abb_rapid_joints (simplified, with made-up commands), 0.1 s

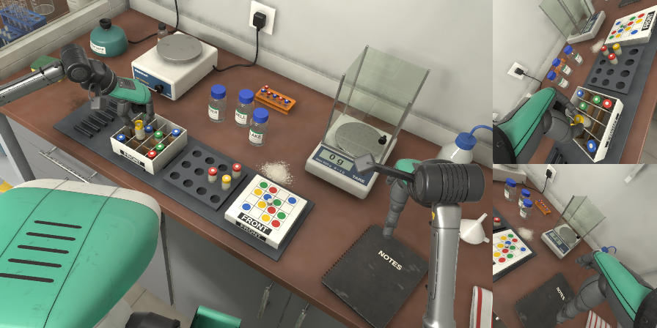R joints 152 82 -80 98 -87 107 -164, 434 -432 1138, 0 -1 -100, 100 0 0, 96, tips 15 -12 123, 21 106 124, 4 106 125, -13 107 122, -28 104 102. L joints 130 53 -89 99 104 -70 -1, 574 146 1002, 4 4 -100, -67 74 0, 7, tips 15 -30 124, 16 -61 125, 7 -45 63, -10 -42 56, -22 -41 51. Torso joints 120. Base. Camera -67 -270 1724, 64 14 -76, 30 -95 8
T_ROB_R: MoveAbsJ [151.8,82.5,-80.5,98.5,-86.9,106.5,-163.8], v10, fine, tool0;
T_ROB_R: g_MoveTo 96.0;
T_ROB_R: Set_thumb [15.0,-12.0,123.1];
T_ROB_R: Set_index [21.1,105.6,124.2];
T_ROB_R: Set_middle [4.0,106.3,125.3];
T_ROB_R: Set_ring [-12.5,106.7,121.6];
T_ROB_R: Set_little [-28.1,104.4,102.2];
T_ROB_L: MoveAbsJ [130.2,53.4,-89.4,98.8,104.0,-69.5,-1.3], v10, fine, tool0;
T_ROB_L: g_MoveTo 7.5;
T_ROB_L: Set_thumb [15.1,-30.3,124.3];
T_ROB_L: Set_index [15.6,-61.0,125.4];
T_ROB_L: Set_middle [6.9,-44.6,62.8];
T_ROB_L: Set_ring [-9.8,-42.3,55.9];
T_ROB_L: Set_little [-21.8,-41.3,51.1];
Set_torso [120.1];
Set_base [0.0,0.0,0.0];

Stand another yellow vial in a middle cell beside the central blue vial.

T_ROB_L: MoveAbsJ [128.2,54.3,-90.1,100.7,102.1,-67.8,-1.0], v150, fine, tool0;
T_ROB_L: g_MoveTo 0.0;
T_ROB_L: Set_thumb [16.6,-42.2,120.6];
T_ROB_L: Set_index [17.3,-49.4,121.8];
T_ROB_L: Set_middle [6.9,-44.6,62.7];
T_ROB_L: Set_ring [-9.9,-41.8,56.4];
T_ROB_L: Set_little [-21.0,-40.5,51.8];
Set_base [0.0,0.1,0.0];
